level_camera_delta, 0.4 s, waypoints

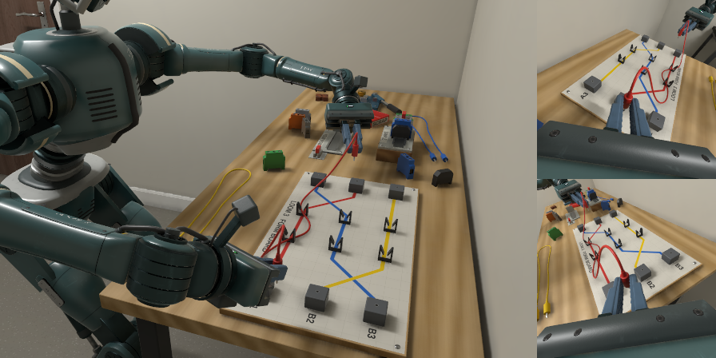R 10 397 505, 56 51 65, 76 0 -65, 12. L 206 399 963, 4 49 -87, -100 0 -5, 12. Base. Camera 498, 0 45 89, 100 -1 0

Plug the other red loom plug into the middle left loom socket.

R479518546500500500488 L504518460499500500488
